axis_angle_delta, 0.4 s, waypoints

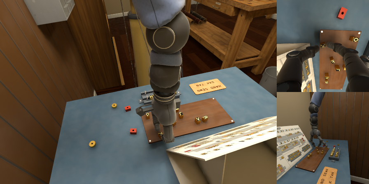R 277 -883 46, 0 0 -100, -54 84 1, 73, tips 0 -22 176, 15 21 178, -15 125 156. Base. Camera 353 -1179 528, -34 65 -68, 92 38 -10

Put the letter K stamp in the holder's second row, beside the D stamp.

position: -2.4 1.1 2.9; rotation: 0.00 0.01 -1.00 25.5; gripper: 7.3; thumb: 0.0 0.0 0.0; index: 0.0 0.0 0.0; middle: 0.0 0.1 -0.1
base: 0.0 0.0 0.0
